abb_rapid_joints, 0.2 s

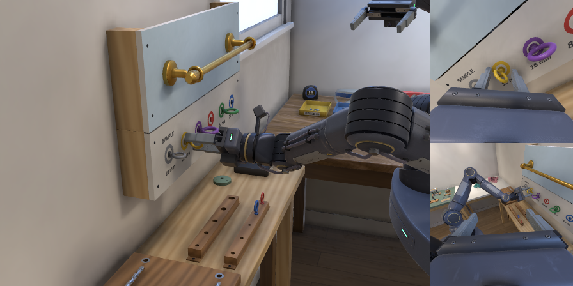R joints -21 -49 -15 113 23 73 127, 223 -210 458, 53 77 -35, 82 -58 -2, 110. L joints 13 55 41 102 2 -54 86, 668 25 230, 96 -27 -1, -21 -72 -66, 45. Torso joints 474. Camera 519 1079 638, 9 -93 -36, -100 -9 -3
T_ROB_R: MoveAbsJ [-20.7,-49.0,-14.7,112.6,22.8,73.3,127.2], vmax, fine, tool0;
T_ROB_R: g_MoveTo 110.0;
T_ROB_L: MoveAbsJ [13.3,54.9,40.5,102.1,1.9,-53.6,85.9], vmax, fine, tool0;
T_ROB_L: g_MoveTo 45.2;
Set_torso [474.3];

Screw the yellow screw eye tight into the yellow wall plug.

T_ROB_L: MoveAbsJ [20.3,61.1,51.4,102.2,0.9,-54.1,103.7], vmax, fine, tool0;
T_ROB_L: g_MoveTo 5.2;
